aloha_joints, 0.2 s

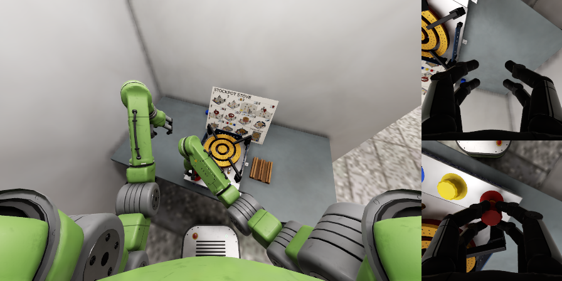R joints -40 0 36 69 131 133 77, 415 82 108, 0 0 -100, -7 100 0, 6, tips 21 -9 143, 18 13 145, -18 14 145, -18 -15 145. L joints 4 -16 82 63 61 -149 -29, 533 228 323, 28 2 -96, -7 100 0, 42, tips 19 29 146, 18 -29 146, -18 -29 147, -18 29 146. Torso joints 830. Base. Head 0 55. Camera 105 1 846, 57 0 -82, 0 -100 0
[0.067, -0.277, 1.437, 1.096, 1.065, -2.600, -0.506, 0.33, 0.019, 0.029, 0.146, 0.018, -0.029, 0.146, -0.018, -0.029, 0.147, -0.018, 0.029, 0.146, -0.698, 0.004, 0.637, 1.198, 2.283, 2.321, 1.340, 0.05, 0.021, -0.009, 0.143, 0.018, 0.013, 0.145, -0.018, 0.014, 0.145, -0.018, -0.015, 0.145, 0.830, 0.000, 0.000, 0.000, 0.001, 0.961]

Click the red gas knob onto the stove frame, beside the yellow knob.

[0.067, -0.276, 1.437, 1.095, 1.065, -2.600, -0.506, 0.33, 0.019, 0.029, 0.146, 0.018, -0.029, 0.146, -0.018, -0.029, 0.147, -0.018, 0.029, 0.146, -0.701, 0.022, 0.576, 1.194, 2.335, 2.242, 1.395, 0.00, 0.018, 0.014, 0.129, 0.018, -0.025, 0.119, -0.018, -0.026, 0.118, -0.018, 0.026, 0.119, 0.830, 0.000, 0.000, 0.000, 0.001, 0.961]
